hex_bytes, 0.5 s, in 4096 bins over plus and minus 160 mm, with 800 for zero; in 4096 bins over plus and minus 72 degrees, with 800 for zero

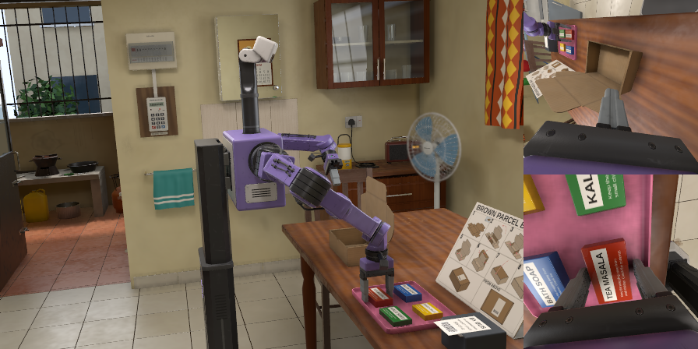R 324 699 1591, 0 100 -1, -98 0 -22, 72. L 296 469 2259, 11 71 -69, -11 70 70, 0. Base. Camera 1476, -1 18 98, 100 6 0

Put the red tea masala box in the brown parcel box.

8037FD80D7FB8007FF54D800800800800800800FFF800800800
